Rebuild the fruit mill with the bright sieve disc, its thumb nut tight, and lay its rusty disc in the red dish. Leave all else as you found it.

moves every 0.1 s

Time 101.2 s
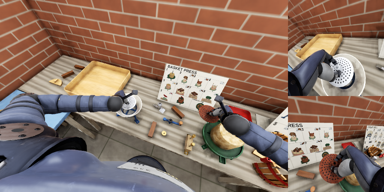C555 R594636320479591537587500549006t516532624i515563625m507545563r490543556l478541551e632583228 L473650347526596514542503409008t516468624i515437625m507455563r490457556l478458551e393588302 E517555

L500531500
L500532499
L500530499
L500525500
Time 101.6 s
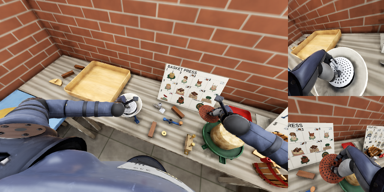C555 R594636320479591537587500549006t516532624i515563625m507545563r490543556l478541551e632583227 L473664346526596514542502409008t515468624i515437625m507455563r490457556l478458551e396593300 E517555

L500520500
L500515500
L500511499
L500505499
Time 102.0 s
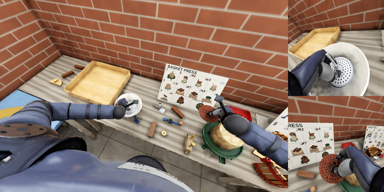C555 R594636320479591537587500549006t516532624i515563625m507545563r490543556l478541551e632583227 L473670347526596514542503409008t515468624i515437625m507455563r490457556l478458551e397597299 E517555

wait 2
Lt501493498i501509497
L500500500t500498499i500503499
Rt500511497 Lt500501500i500499500
L500498500t500502500i500498500
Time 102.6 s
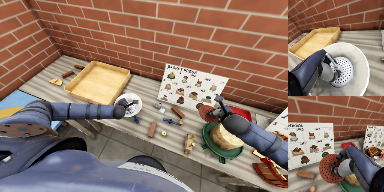C555 R594636320479591537587500549007t515532624i515563625m507545563r490543556l478541551e632583227 L473670347526596514542503409010t515470624i515435625m507455563r490457556l478458551e397597299 E517555

L500489500t500503500i500497500
L500479500t500504500i500496500e495490505
L500472500t500511500i500490500m500501505r500502504l501502502e494487506
L499468500m500501506r500501503l500501503e493487504
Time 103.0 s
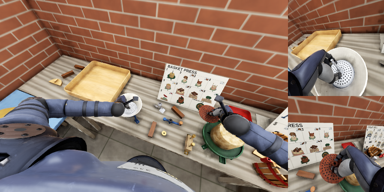C555 R594636320479591537587500549007t515532624i515563625m507545563r490543556l478541551e632583227 L473660347526596515542503409021t515477624i515427625m507456566r490458558l478459552e396593301 E517555

L500467500m500500506r500502507l500502506e494487504
L500467500m499500506r500500504
L500467500m499501505r500500504l500500503
L501467500r500500502l501500502
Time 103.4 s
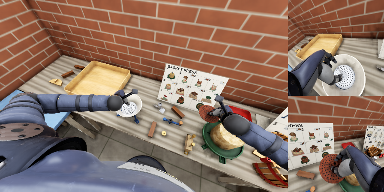C555 R594636320479591537587500549007t515532624i515563625m507545563r490543556l478541551e632583227 L473647347526596515542503409027t515481624i515424625m506456572r490459563l478461557e393588302 E517555

L507465501500502500500m500500502r500500502
L515468503500503499500
L530487506500506497500r500500501l500500501e516504514
R500500500 L543508509500509496500r500501501e526514515
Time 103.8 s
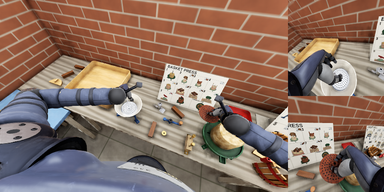C555 R594636320479591537587500549007t515532624i515563625m507545563r490543556l478541551e632583228 L483637349529595513535502406027t515482624i515424625m506456574r490459565l478461559e396586307 E517555

L547518510500510495500e530519513
L548520510500510495500e530519511
L547519509501510495500e531518510
L547519509501510494500e531516508
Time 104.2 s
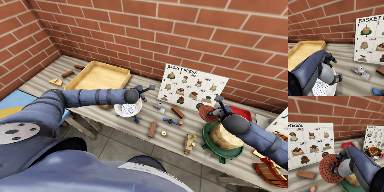C555 R594636320479591537587500549007t515532624i515563625m507545563r490543556l478541551e632583227 L504645353538592508521500402027t515482624i515424625m506456574r490460566l478461559e409594312 E517555

L547519509501510494500e532514507
L547520510501510495500e533513507
L546522509501509495500e534513505
L542525509500508495500e532512503
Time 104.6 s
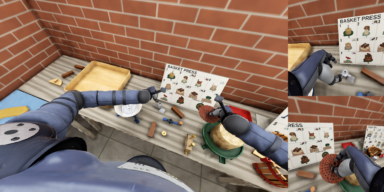C555 R594636320479591537587500549007t515532624i515563625m507545563r490543556l478541551e632583227 L525654357545589502507499400027t515482624i515424625m506456574r490460566l478461559e424600315 E517555

L527530506500506497500e524512498
L512534502e515513493
Rt503511497 L502529500501501499500e508511492
L499520499e503508494
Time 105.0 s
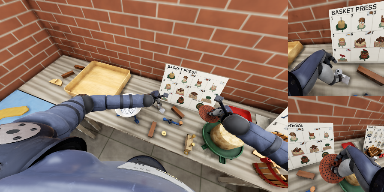C555 R594636320479591537587500549007t516532624i515563625m507545563r490543556l478541551e632583228 L530667358547588501502500400027t515482624i515424625m506456574r490460566l478461559e432605313 E517555

L499509500
hold
hold
hold
hold
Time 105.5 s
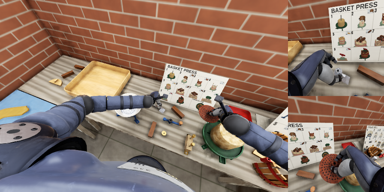C555 R594636320479591537587500549007t516532624i515563625m507545563r490543556l478541551e632583228 L530668358547588501502500400027t515482624i515424625m506456574r490460566l478461559e432606313 E517555

hold
hold
Rt500511497 L499512499500499500500
L499524499
L500528499
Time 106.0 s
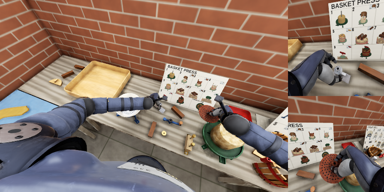C555 R594636320479591537587500549007t515532624i515563625m507545563r490543556l478541551e632583228 L530673358547588501503500400027t515482624i515424625m506456574r490460566l478461559e433608311 E517555

L500527500
L500522500e508506495
L500514499e505503498
L500506500
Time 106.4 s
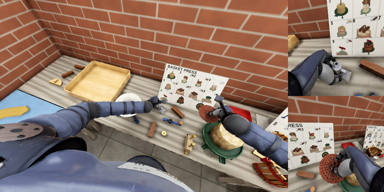C555 R594636320479591537587500549007t515532624i515563625m507545563r490543556l478541551e632583227 L530683358547588501503500400027t515482624i515424625m506456574r490460566l478461559e437611309 E517555

hold
hold
hold
L499500500t500496500i500505500
L500501500
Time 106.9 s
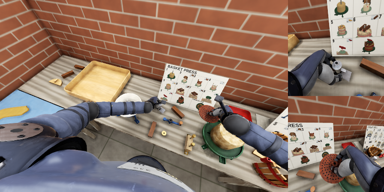C555 R594636320479591537587500549007t515532624i515563625m507545563r490543556l478541551e632583227 L530683358547588501503500400024t515480624i515426625m506456574r490460566l478461559e437611308 E517555

L500501500i500505500
Lt500497500i500505500
hold
Lt500497500i500505500
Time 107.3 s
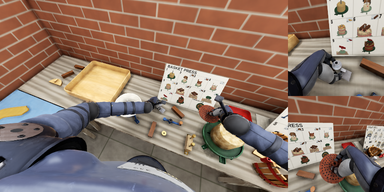C555 R594636320479591537587500549007t515532624i515563625m507545563r490543556l478541551e632583227 L530684358547588501503500400018t515477624i515432625m506456574r490460566l478461559e437611308 E517555

Lt500497500i500505500
Lt500497500i500505500
Lt500497500i500505500
Lt500497501i499500500
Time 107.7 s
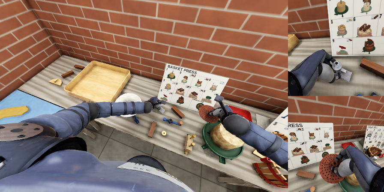C555 R594636320479591537587500549007t515532624i515563625m507545563r490543556l478541551e632583227 L530684358547588501503500400012t516473624i515437626m506456574r490460566l478461559e437611308 E517555

Lt500497501i500499500
Lt500496500
Lt499498500i500501500
Lt500494498i501507498m500500499
L500497500t500489497i501512497m500500497r500500497l501500497
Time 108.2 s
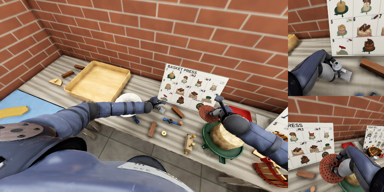C555 R594636320479591537587500549007t515532624i515563625m507545563r490543556l478541551e632583227 L530684358547588501503500400009t515470624i516437625m506456574r490460566l478461559e437611308 E517555

L500492500t501485495i502515495
L500483500m500500497r500500497
L499475500m500500497r500500497l501499498
L498463499m500500497l501499498e487486510
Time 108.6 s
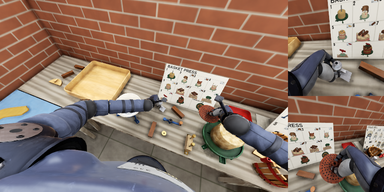C555 R594636320479591537587500549007t515532624i515563625m507545563r490543556l478541551e632583227 L530675357547588501503500400008t515469624i515438625m506456570r490460561l479460556e434610310 E517555

L495454499500499500500m500500497r500500497l500500498e484483512
L485453497500497500500m500500497r500499497l500500498e477483509
L473458494500495500500e470485504
L464463493500493500500t502486496m500500497r500499498l500499498e465486498
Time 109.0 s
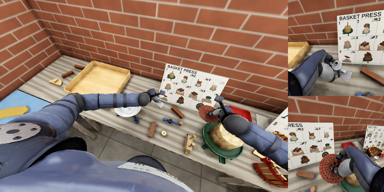C555 R594636320479591536587500549007t515532624i515563625m507545563r490543556l478541551e632583227 L521656356547588505509500400008t515469624i515438625m506456567r490459558l479460553e424603313 E517555

L459468492499492500500e463486494
L457470491499491500500m500500497r500499498l500499498e463484493
L457471490500491500500e463482492
L457470491500492500500
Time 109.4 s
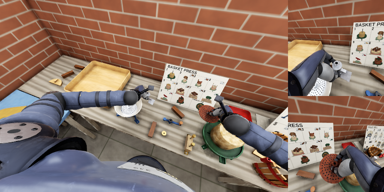C555 R594636320479591537587500549007t515532624i515563625m507545563r490543556l478541551e632583227 L503643352546588510522500402008t515470624i515438625m506456563r490458556l478459551e408596310 E517555

L457470491500492500500m500499499r499499499
L457470491500491500500
Rt503511497 L456470491499491500500
L456471491499491500500
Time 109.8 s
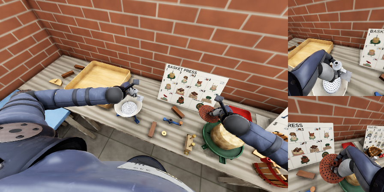C555 R594636320479591537587500549007t516532624i515562625m507545563r490543556l478541551e632583227 L484630348544588516534500406008t515470624i515438625m506455563r489458556l478459551e393586304 E517555

L459476492500492500500e470468484
L471498494500494500500
L483521497500496500500
Rt500511497 L493527499
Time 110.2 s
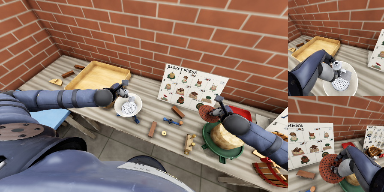C555 R594636320479591537587500549007t517532624i515562625m507545563r490543556l478541551e632583228 L473632346543588519542500409009t515470624i515438625m506455562r489458556l478459551e385578298 E517555

L498520500
L500511500
hold
hold
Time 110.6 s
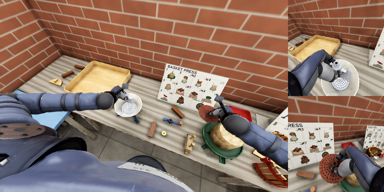C555 R594636320479591537587500549007t516532624i515562625m507545563r490543556l478541551e632583227 L473636346543588519542500409009t515470624i515438625m506455562r489458556l478459551e385581297 E517555

hold
hold
hold
hold
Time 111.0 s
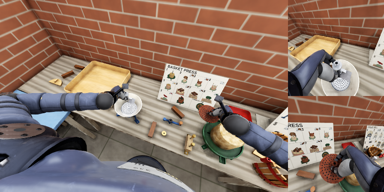C555 R594636320479591537587500549007t516532624i515562625m507545563r490543556l478541551e632583227 L473636346543588519542500409009t515470624i515438625m506455562r489458556l478459551e385580297 E517555

L499504500
L499508501501501500500
L499510500
L499508500501501500500
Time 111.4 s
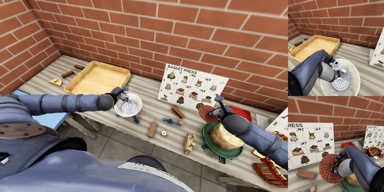C555 R594636320479591537587500549007t516532624i515562625m507545563r490543556l478541551e632583227 L473639347543588520541500409009t515470624i515438625m506455562r489458556l478459551e385581296 E517555

L499507500
L500505500
L501505499
L500504499
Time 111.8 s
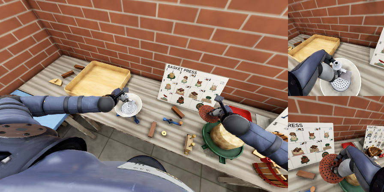C555 R594636320479591537587500549007t516532624i515562625m507545563r490543556l478541551e632583227 L473642347543588520540501409009t515470624i515438625m506455562r489458556l478459551e385583296 E517555

L500503500
hold
hold
hold
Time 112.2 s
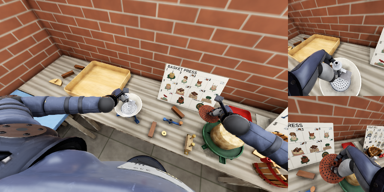C555 R594636320479591537587500549007t516532624i515562625m507545563r490543556l478541551e632583227 L473643347543588520540501409009t515470624i515438625m506455562r489458556l478459551e385583296 E517555

L499509499
L499520499
L500528499e506510500
L500530500
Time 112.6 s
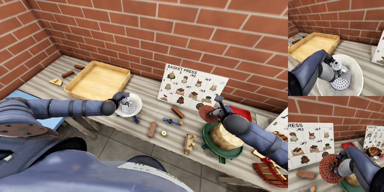C555 R594636320479591537587500549007t516532624i515562625m507545563r490543556l478541551e632583227 L473652347543588520540501409009t515470624i515438625m506455562r489458556l478459551e387586296 E517555

L500527500
L500522499
L500516499
L499511500
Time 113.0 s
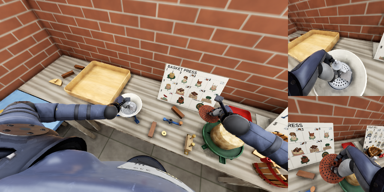C555 R594636320479591537587500549007t516532624i515562625m507545563r490543556l478541551e632583227 L473661347543588520540501409009t515470624i515438625m506455562r489458556l478459551e389591295 E517555

hold
L500501499
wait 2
Lt501493498i501507498
L500499500t500499500i500501500
Lt500502500i500499500
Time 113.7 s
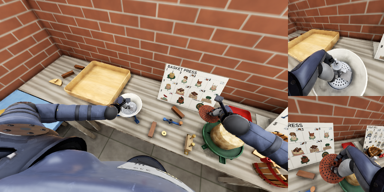C555 R594636320479591537587500549007t516532624i515562625m507545563r490543556l478541551e632583227 L473662347543588520541501409011t515471624i515437625m506455562r489458556l478459551e390591294 E517555

Lt500503500i500497500
Lt500503500i500496500
L500497500t500507500i500492500m500500502r500501502l500501501
L499489500t500509500i500490500m500503504r501503503l501503503
L499480500m500502507r500501506l501502505
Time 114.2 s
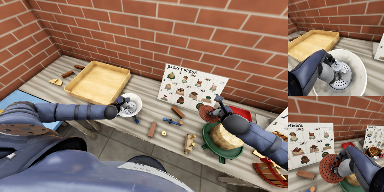C555 R594636320479591537587500549007t516532624i515562625m507545563r490543556l478541551e632583227 L472660347543588520541501409021t515478624i515428625m506456565r490459558l478460552e389590295 E517555

L500473500m500501507r500501504
L500468500m500500506
L501467500m500499504r500500502l500500502e494483506
L502467499m500499503r500500502
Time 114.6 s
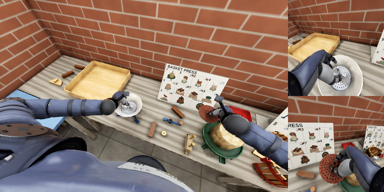C555 R594636320479591537587500549007t516532624i515562625m507545563r490543556l478541551e632583228 L473647347543588520541501409026t515482624i515424625m506457573r490460562l478461556e386584296 E517555

L508467498r500500502l500500502
L517471496m500500501r500500502l501500502
L532489493r500500502
L543510490r500500502
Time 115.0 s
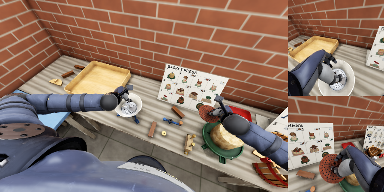C555 R594636320479591537587500549007t516532624i515562625m507545563r490543556l478541551e632583228 L481636345543588520540501409027t515482624i515424625m506456574r490460565l479461559e391586300 E517555

L547520489500500499500e542538514
L547521489e544534511
L546520489e546532507
L546521488e547530504
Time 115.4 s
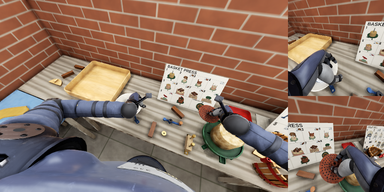C555 R594636320479591537587500549007t516532624i515562625m507545563r490543556l478541551e632583227 L501645340544588520541501409027t515482624i515424625m506456574r490460566l479461559e409602305 E517555

L546520488e547527502
L547520489e547523499
L547520489500499499500e547519497
L546520489e546517495
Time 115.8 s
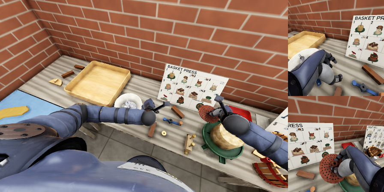C555 R594636320479591537587500549007t516532624i515562625m507545563r490543556l478541551e632583227 L522654336544587520541500409027t515482624i515424625m506456574r490460566l479461559e430613305 E517555

L546520489e546514493
L546520488e546511491
L544522489e544509489
L540525490e540508488
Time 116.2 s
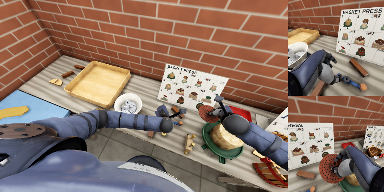C555 R594636320479591537587500549007t516532624i515562625m507545563r490543556l478541551e632583228 L542664331544587520541500409027t515482624i515424625m506456574r490460566l479461559e451618301 E517555

L526530494e527506488
L510533497e513505489
L501528499e505504492
L499518500e502502495
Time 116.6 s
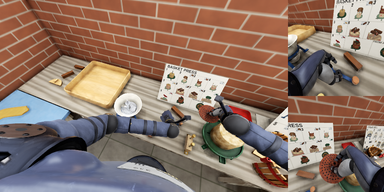C555 R594636320479591537587500549007t516532624i515562625m507545563r490543556l478541551e632583228 L549677329544587521541500409027t515482624i515424625m506456574r490460566l479461559e459620297 E517555

L499508500
hold
hold
hold
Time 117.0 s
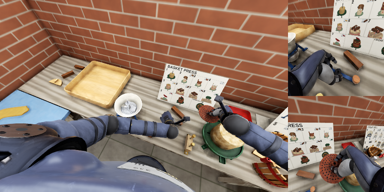C555 R594636320479591537587500549007t516532624i515562625m507545563r490543556l478541551e632583228 L549679329544587520541500409027t515482624i515424625m506456574r490460566l479461559e460620296 E517555

L499500500
hold
hold
L500510500
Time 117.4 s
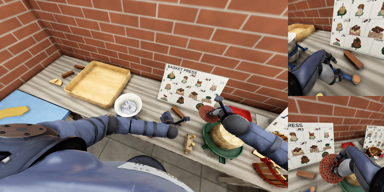C555 R594636320479591537587500549007t516532624i515562625m507545563r490543556l478541551e632583227 L549679329544587520541500409027t515482624i515424625m506456574r490460566l479461559e460620296 E517555

L499520500
L499524500
L500522500
L499518499
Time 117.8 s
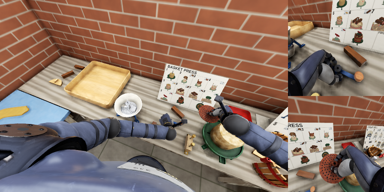C555 R594636320479591537587500549007t516532624i515562625m507545563r490543556l478541551e632583227 L549690330544587520541500409027t515482624i515424625m506456574r490460566l479461559e462622293 E517555

L499512499
L500506500
hold
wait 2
Lt500496500i500505500
